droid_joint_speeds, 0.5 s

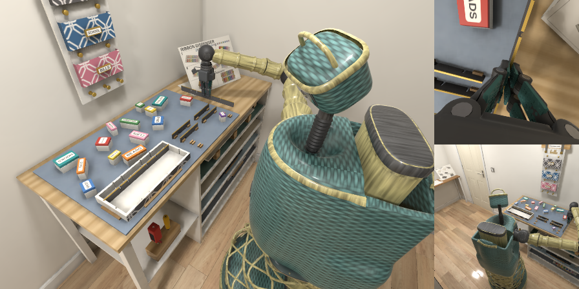R joints 135 89 59 108 95 102 34, 569 -622 78, 0 1 -100, -25 -97 -1, 3. Torso joints 437. Base. Camera 195 574 768, 18 -73 -66, -96 -27 3

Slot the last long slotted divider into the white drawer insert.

[-0.13, -0.18, 0.18, 0.24, 0.16, -0.04, -0.08, 1.00, 0.001, 0.000, 0.000, 0.000]
